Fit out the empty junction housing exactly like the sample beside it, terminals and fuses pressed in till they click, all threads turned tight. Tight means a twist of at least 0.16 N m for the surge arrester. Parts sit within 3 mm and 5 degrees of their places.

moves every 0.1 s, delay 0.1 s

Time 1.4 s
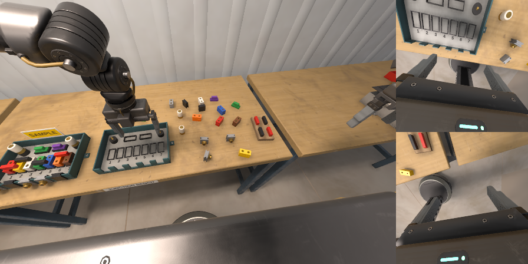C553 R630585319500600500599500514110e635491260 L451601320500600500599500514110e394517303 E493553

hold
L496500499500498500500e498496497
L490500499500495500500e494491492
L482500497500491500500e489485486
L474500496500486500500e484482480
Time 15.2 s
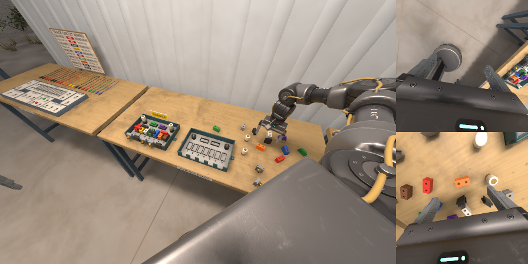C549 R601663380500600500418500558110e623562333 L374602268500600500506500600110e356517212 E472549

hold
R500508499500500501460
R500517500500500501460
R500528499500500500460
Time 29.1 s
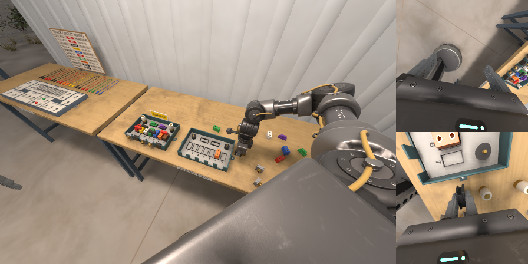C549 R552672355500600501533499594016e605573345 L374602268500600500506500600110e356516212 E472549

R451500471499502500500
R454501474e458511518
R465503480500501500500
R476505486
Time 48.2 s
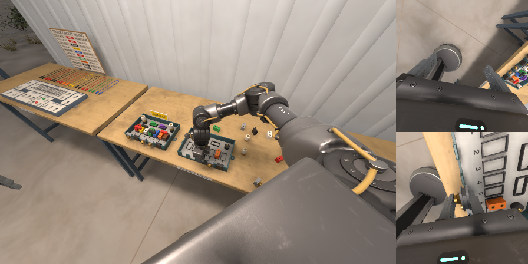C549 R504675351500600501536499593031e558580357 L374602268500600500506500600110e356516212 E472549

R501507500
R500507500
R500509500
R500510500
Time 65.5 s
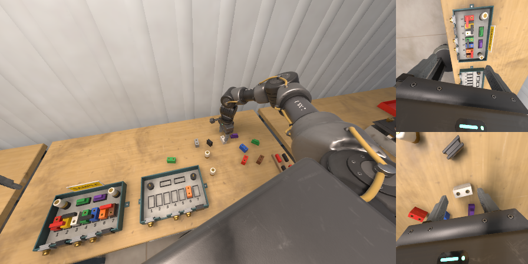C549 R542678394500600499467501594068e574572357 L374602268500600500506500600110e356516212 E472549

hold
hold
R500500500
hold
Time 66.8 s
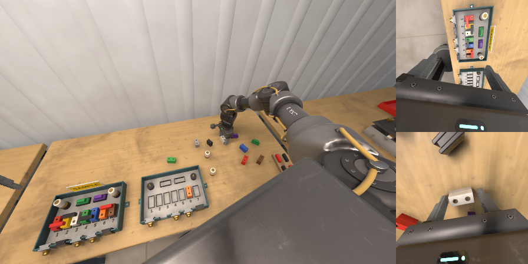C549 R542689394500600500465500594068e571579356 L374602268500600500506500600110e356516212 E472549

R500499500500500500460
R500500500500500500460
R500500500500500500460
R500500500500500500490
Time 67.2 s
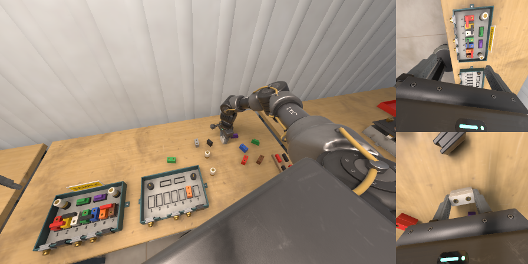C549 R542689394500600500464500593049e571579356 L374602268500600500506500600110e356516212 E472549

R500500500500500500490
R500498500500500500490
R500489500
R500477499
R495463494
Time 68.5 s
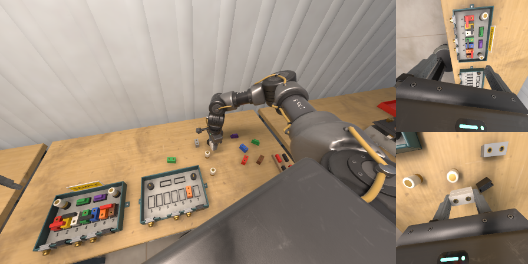C549 R518672366500600500468500595049e569570358 L374602268500600500506500600110e356516212 E472549

R458500453
R458500453499502500500
R458500453
R458500453500502500500
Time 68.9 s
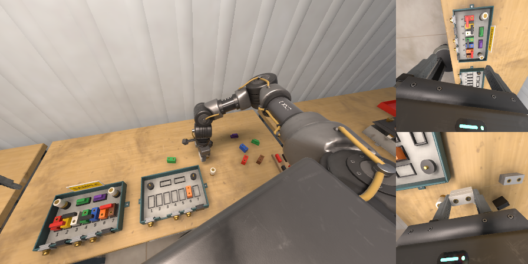C549 R502672347500600500470500595049e554574359 L374602268500600500506500600110e356516212 E472549

R458500452e449508494
R459499453500502500500
R458499453
R458500452499502500500e442502484
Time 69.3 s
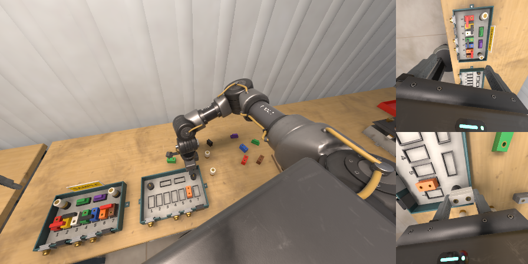C549 R485672329500600500473500596049e533578355 L374602268500600500506500600110e356516212 E472549

R458500453e441497481
R459499454500501500500e443499477
R460501455500501500500e448506473
R466508461500502500500e458512473
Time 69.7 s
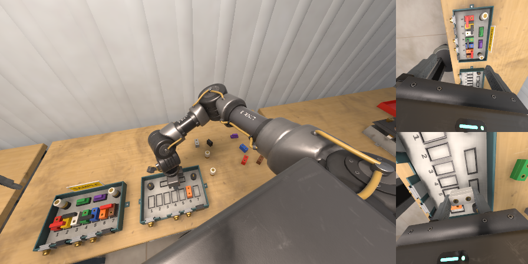C549 R469672310500600500474500597049e511578346 L374602268500600500506500600110e356516212 E472549

R473515469e469515476
R485521482
R494522493500500501500
R499516499
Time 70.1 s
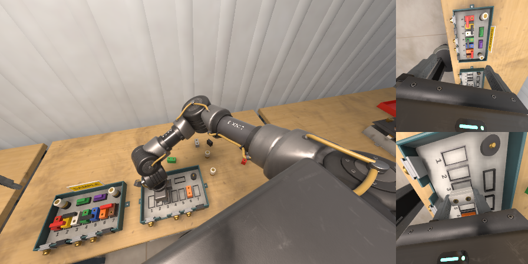C548 R462680302501600500476500597049e502585338 L374602268500600500506500600110e356516212 E472549

R500509500
hold
hold
hold
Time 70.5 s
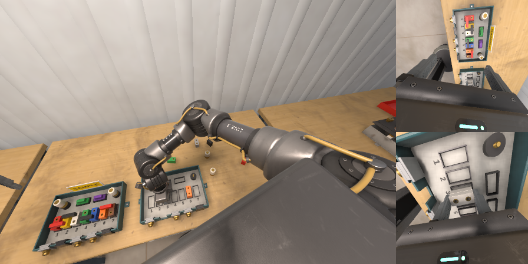C549 R461682301500600500476500597049e502586338 L374602268500600500506500600110e356516212 E472549

R500502501
R501505501
R501508501
R500508500
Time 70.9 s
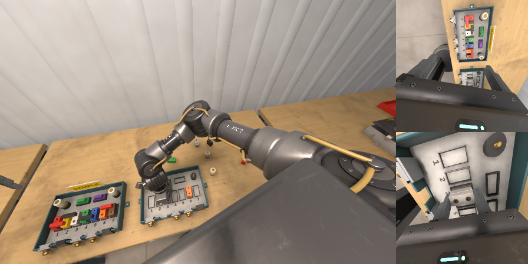C549 R462684302500600500476500597049e503587337 L374602268500600500506500600110e356516212 E472549

R500511500
R500513500
R500514500
R500514500
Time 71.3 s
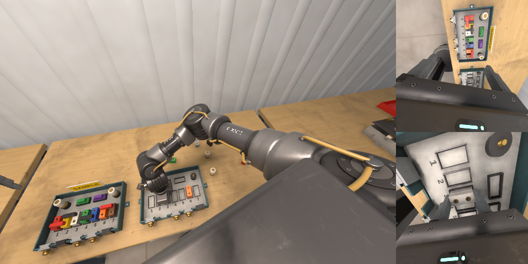C548 R461687302500600500476500597049e503590337 L374602268500600500506500600110e356517212 E472549

R501515500
hold
hold
R501507500
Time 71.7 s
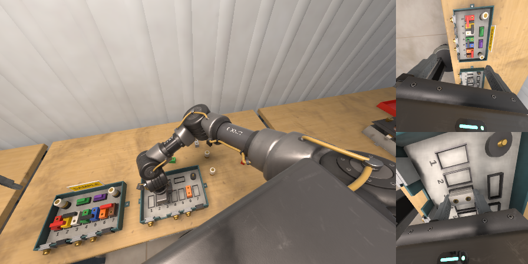C548 R461687302500600500476500597049e502590337 L374602268500600500506500600110e355517213 E472549

R501499500
R501498500
hold
hold
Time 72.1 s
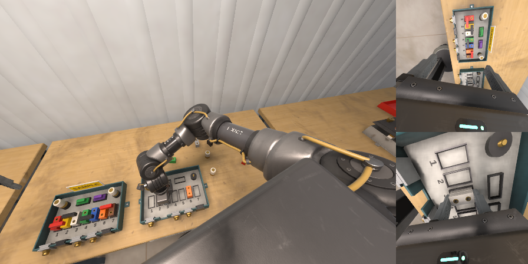C549 R462686301500600500476500597049e503590336 L374602268500600500506500600110e356516212 E472549

R500497500
hold
R500497500500500500510
hold
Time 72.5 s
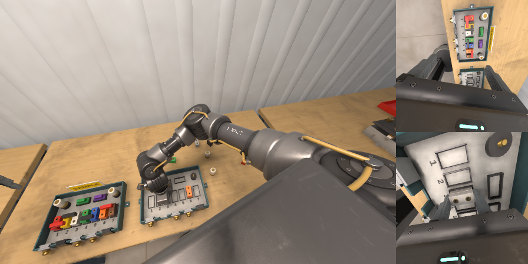C549 R462687302500600500476500597049e503590336 L374602268500600500506500600110e356516212 E472549

hold
hold
R501495500
R502485501e498488504
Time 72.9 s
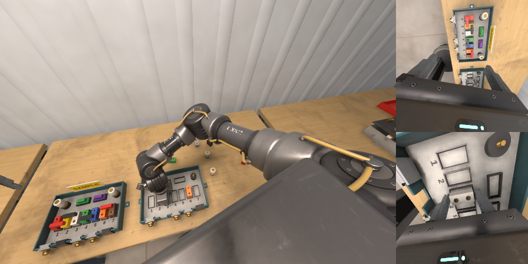C549 R461685302500600500476500597059e503589337 L374602268500600500506500600110e356516212 E472549

R510477506500498500500
R524475515500494500500
R540481524500490500509
R549491530500488500500
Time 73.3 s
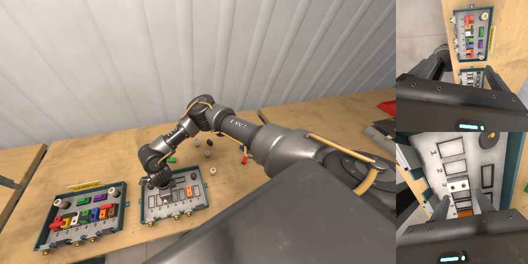C548 R470677307500600500469500595060e510582345 L374602268500600500506500600110e356517212 E472549

R554498532500487500500e551489527
R555501530500487500500
R556500528500487500500
R556500525500487499500
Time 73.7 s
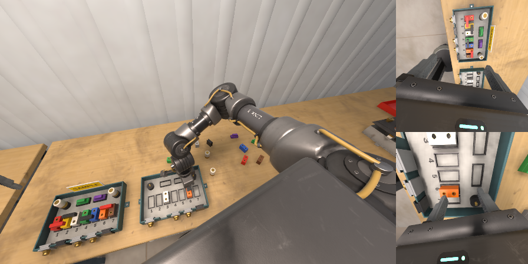C549 R491676319499600500453499588068e531578354 L374602268500600500506500600110e356517212 E472549

R558500524500486499500
R558500522500486500500e563490509
R559500520500486500500e565489505
R559500517500486500500e565490500
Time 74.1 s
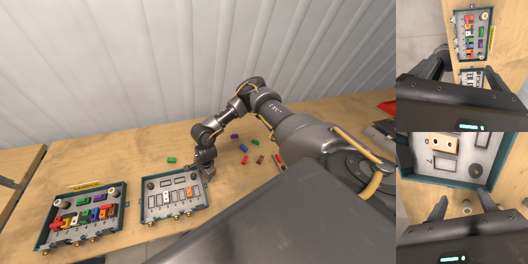C549 R514676328500600500437500577068e556575359 L374602268500600500506500600110e356517212 E472549

R561500512500485499500e567492495
R562500508500485500500e568491489
R562500502500485500500e572497481
R561500497500485500500e573501474
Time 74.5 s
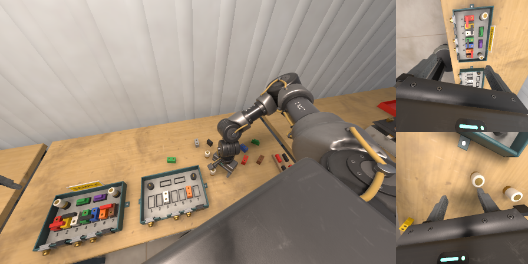C549 R538676332500600500422500563068e584572355 L374602268500600500506500600110e356517212 E472549

R562500491500485500500
R560500485500486500500
R559500479500486500500
R555500474500487500500
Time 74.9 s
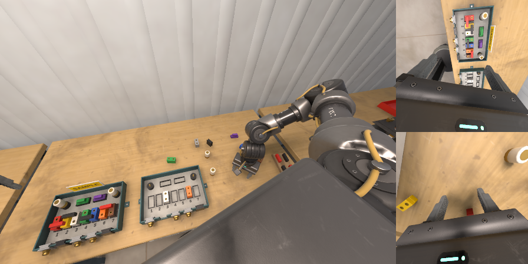C549 R562676327500600500412500547068e611570341 L374602268500600500506500600110e356516212 E472549

R554500472500487500500
R555500470500487499500
R554500471500487500500
R553500471500487500500
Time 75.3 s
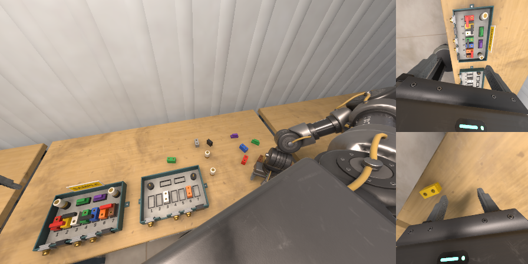C549 R583676316500600500405500531068e631565322 L374602268500600500506500600110e356516212 E472549

R546502476500489500500
R532506482500492500500
R518507490500495500500
R509505496
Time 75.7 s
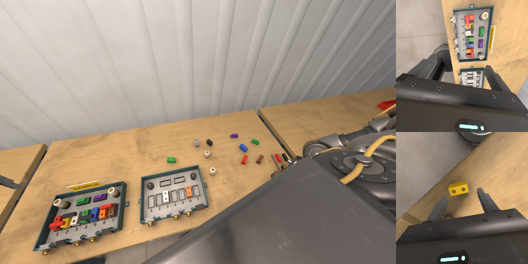C548 R597678309500600500402500519068e639560311 L374602268500600500506500600110e356516212 E472549

R503502499500499500500
R501501499
hold
hold
